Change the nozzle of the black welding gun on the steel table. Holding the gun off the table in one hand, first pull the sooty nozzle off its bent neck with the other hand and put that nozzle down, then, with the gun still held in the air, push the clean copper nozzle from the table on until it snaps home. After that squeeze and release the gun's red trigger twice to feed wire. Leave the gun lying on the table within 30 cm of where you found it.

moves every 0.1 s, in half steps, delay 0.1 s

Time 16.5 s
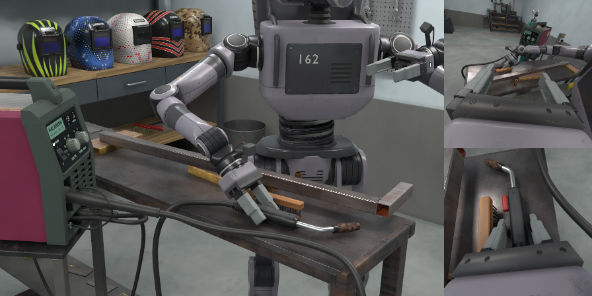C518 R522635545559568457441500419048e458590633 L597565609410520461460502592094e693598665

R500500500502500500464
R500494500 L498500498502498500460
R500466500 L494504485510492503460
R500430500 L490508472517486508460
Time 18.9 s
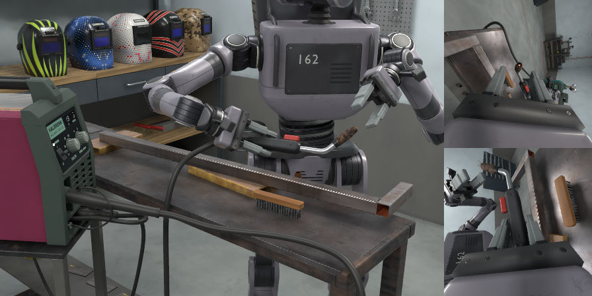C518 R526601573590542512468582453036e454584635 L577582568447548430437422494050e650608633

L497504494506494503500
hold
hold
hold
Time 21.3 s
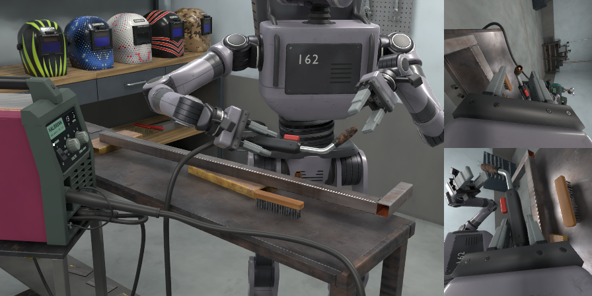C518 R526601573590542512468582453036e454584635 L575584565447543427439421497044e648609634

L480518495466510497500
L479518493466510497500
L471518478472510498500
L464518465478508499500
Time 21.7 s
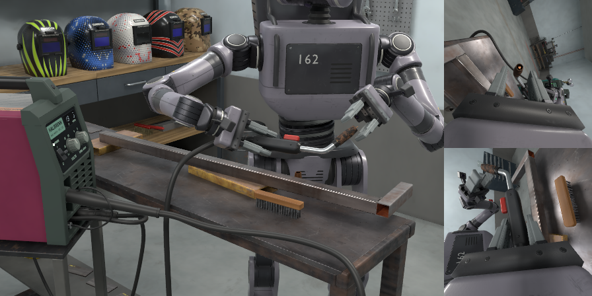C518 R526601573590542512468582453036e454584635 L570588563442526423438424521044e650615640

L467514463488504500500
L476510471
L486502484
hold
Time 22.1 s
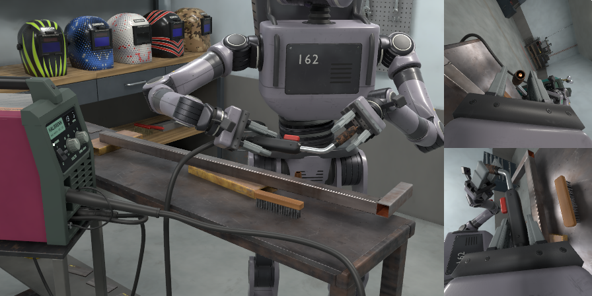C518 R526601573590542512468582453036e454584635 L564591556440520423439426528044e646615639

L502498502
L504500503500500500460
L502500502500500500460
L502498502500500500460
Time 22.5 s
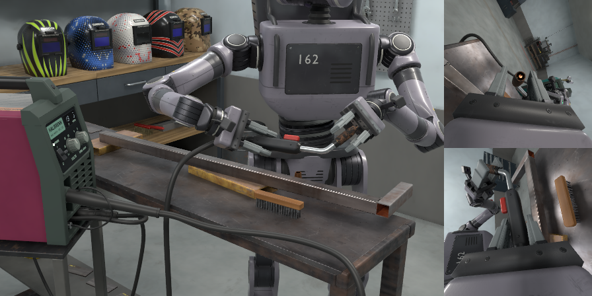C518 R526601573590542512468582453036e454584635 L563591556440520423439426528044e645615639

hold
L502498502500500500462
hold
L502498502498500500500
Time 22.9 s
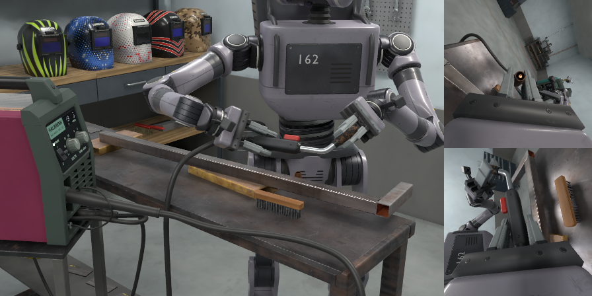C518 R526601573590542512468582453036e454584635 L563591556440520423439426528020e645615638

L507492505494500497500
L511484508487502494500
L513482506481508493500
L512484504475516493500
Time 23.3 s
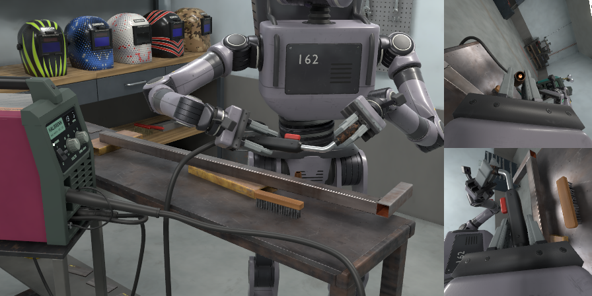C518 R526600573591540512470582451036e454584634 L564590557439518423438429533020e646615639

L512486502471520492500
L512486504467522492500e561466494
L512484504465522491500e564454488
L514484504467522494500
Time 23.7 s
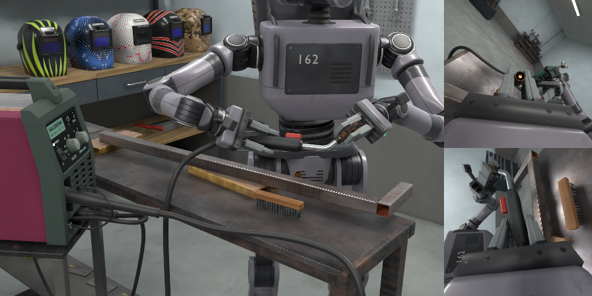C518 R527600573591540513471582451036e454584634 L564588558428507431441441555020e656611638

L514482504467522494500
L516482504467522494500
L522476505468522496500
L534470505474520497500
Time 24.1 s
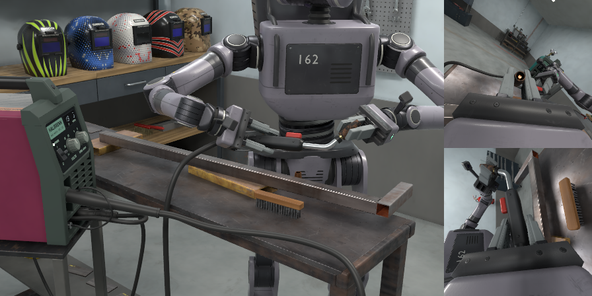C518 R527600573591539513471582451036e454584634 L564587559417496444451458576020e667597633

L558458506484514500500
R494506499 L577454512494508501500
L579494527503500490500
L561544540509494477500
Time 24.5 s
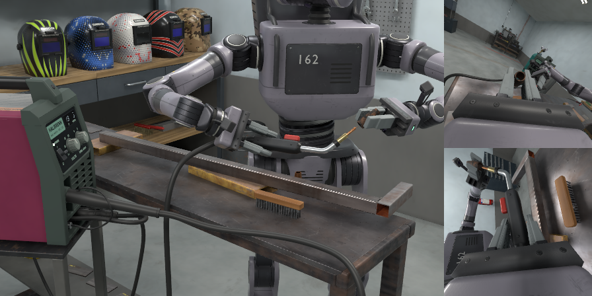C518 R526601573590541512468582453036e454584635 L576580560413492452457466584020e678576632

L550578545512490469500
L544592548513490465500
L540596550513490463500
L534596547513490463500e524520535
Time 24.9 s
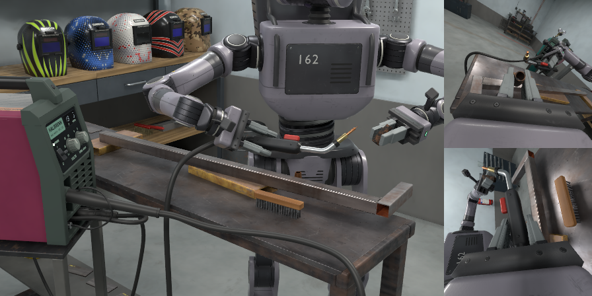C518 R526601573590542512468582453036e454584635 L587597570417516446444470577020e688574641

L522588543513488463500e511526524
L507576537513488463500e499526508
L480560530513488465500e478524481
L455544520513490465500
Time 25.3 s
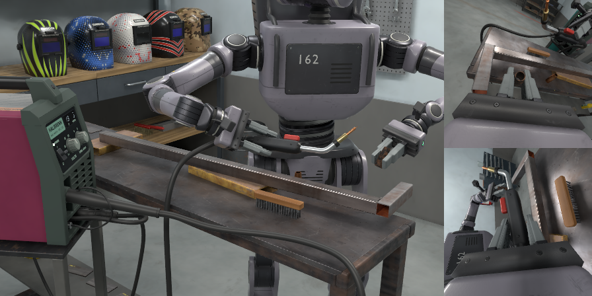C518 R526601573590542512468582453036e454584635 L591615578430542442431481570020e691579647

L426520508512490467500
L405500499510490469500
L394492494510490473500e383494408
L396496492507492477500e378484419
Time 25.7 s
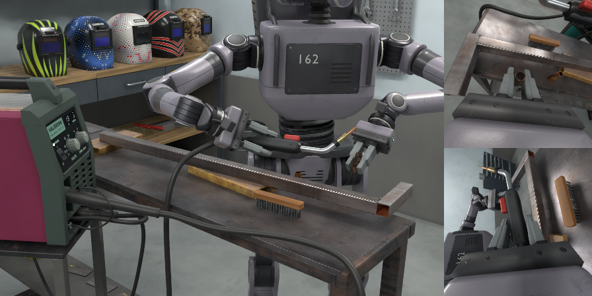C518 R526601573590542512468582453036e454584635 L574618579446561442423492564020e677582633

L416524493507494481500
L440554496504496486500
L470560498
L492550501500498498500
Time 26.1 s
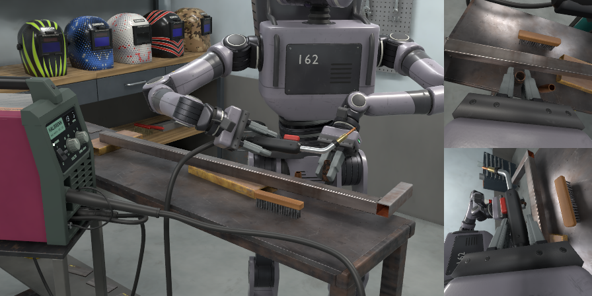C518 R526601573590542512468582453036e454584635 L557625578456569443420500560020e654582621

L502528502
hold
hold
hold
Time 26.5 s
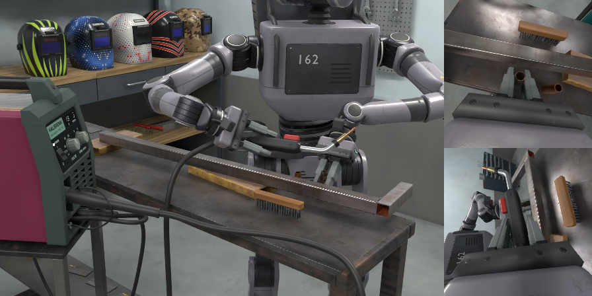C518 R526601573590542512468582453036e453584635 L557630578457570442420500560020e652587622

L502502500
L500506500
L500510500
L498510500
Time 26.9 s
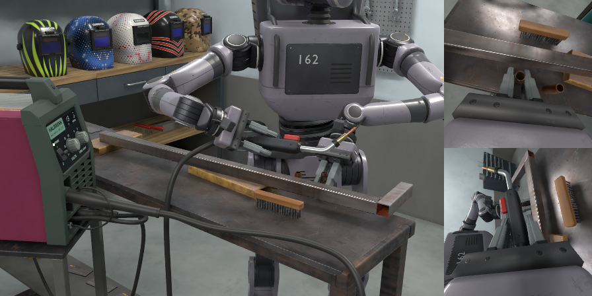C518 R526601573590542512468582453036e454584635 L557632577457570442420500560020e652587622

L500510500
L500510500
L500508500
L500506500
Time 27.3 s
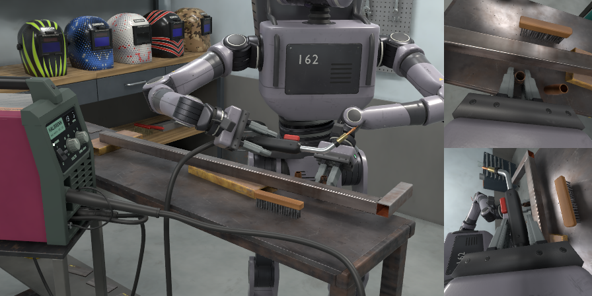C518 R526601573590542512468582453036e454584635 L557634577457570442420500560020e651588622

L502506500
L502508502
L502508502
L500506502
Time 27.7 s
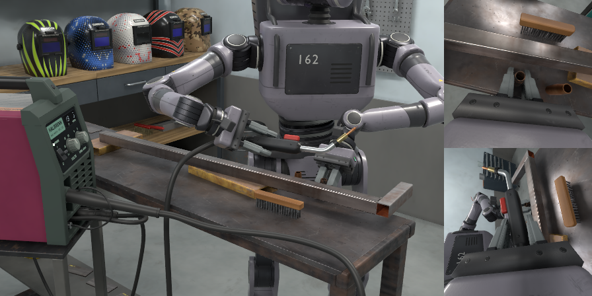C518 R526601573590542512468582453036e454584635 L557636577457569442420500560020e651589622

R500496502500500500500 L500498502
hold
hold
hold
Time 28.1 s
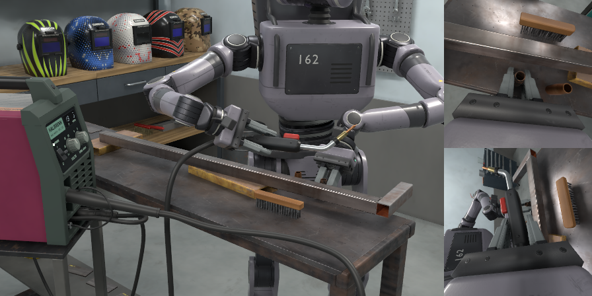C518 R526600573590542514470581450036e454584634 L557636577457569442420500560020e651590623

hold
hold
L502498500500500500517
hold
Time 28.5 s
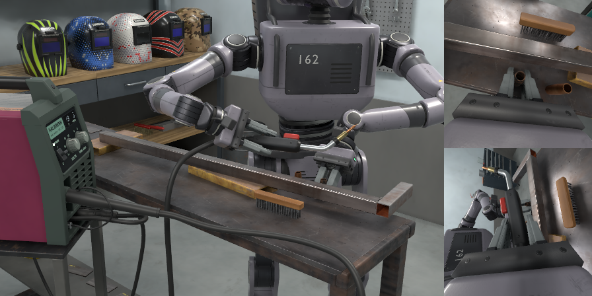C518 R526600573590542513470581450036e454584634 L557636577457570442420500560020e651590623

hold
hold
hold
hold
